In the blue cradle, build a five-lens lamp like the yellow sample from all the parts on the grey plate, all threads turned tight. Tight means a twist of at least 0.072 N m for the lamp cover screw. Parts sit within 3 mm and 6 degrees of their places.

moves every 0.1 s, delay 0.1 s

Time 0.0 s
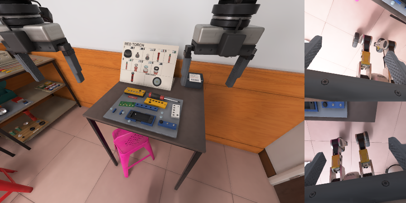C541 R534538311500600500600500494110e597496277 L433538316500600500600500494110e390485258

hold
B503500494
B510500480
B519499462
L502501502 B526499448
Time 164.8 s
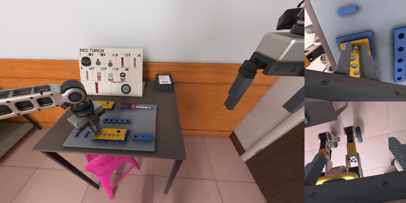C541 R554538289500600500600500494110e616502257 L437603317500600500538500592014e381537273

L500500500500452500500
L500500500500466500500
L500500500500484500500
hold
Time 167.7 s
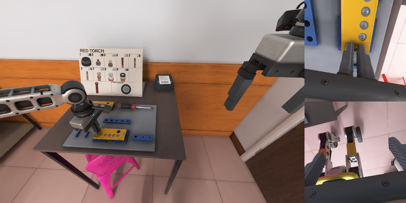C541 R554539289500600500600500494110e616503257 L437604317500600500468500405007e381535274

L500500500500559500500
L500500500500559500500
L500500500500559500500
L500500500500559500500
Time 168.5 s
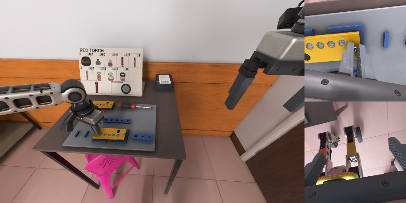C541 R554538289500600500600500494110e616502257 L437603317500600500411500545007e381533274

hold
L500500500500501500500
L500500500500497500500
L500500500500484500500
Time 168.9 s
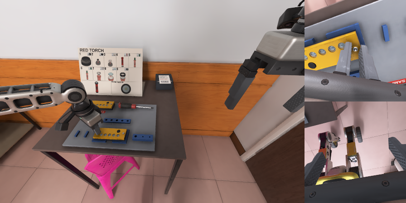C541 R554538289500600500600500494110e616502257 L437603317500600500418500557014e381533274

L500500500500468500500
L500500500500454500500
L500501500500445500500
L500500500500442500500e500499500
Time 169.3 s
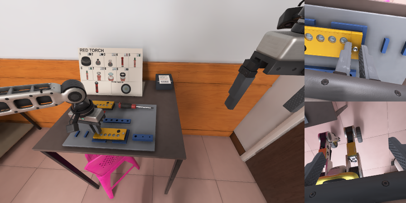C541 R554538289500600500600500494110e616502257 L437603317500600500400500506014e381534274

L500500500500441500500
L500500500500441500500
L500500500500441500500
L500500500500441500500e500500500
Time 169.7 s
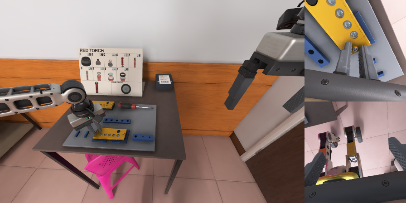C541 R554538289500600500600500494110e616502257 L437604317500600500433500426014e381534274

L500500500500441500500
L500500500500441500500
L500500500500441500500
L500500500500441500500e501500501
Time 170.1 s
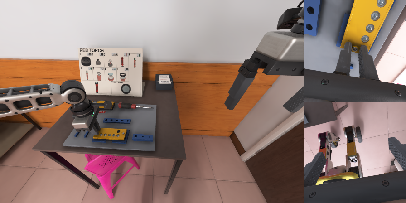C541 R554538289500600500600500494110e616502257 L437603317500600500505500400014e381535274

L500500500499441500500
L500500500499442500500
L500500500500442500500
L500500500500441500500e500500500
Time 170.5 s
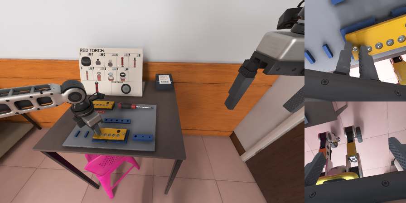C541 R554538289500600500600500494110e616502257 L437603317500600500587500451014e381536274

L500500500500441500500
L500500500500441500500
L500500500500441500500
L500500500500441500500e500499500
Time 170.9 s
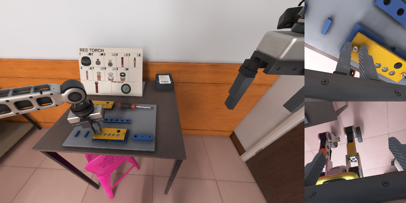C541 R554538289500600500600500494110e616502257 L437603317500600500593500538014e381536274

L500500500500441500500
L500500500500441500500
L500501500500442500500
L500500500500448500500
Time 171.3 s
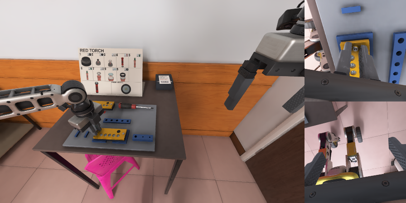C541 R554538289500600500600500494110e616502257 L437604317500600500528500596014e381537273

L500500500500458500500e500500500
L500500500500475500500
hold
L500500500
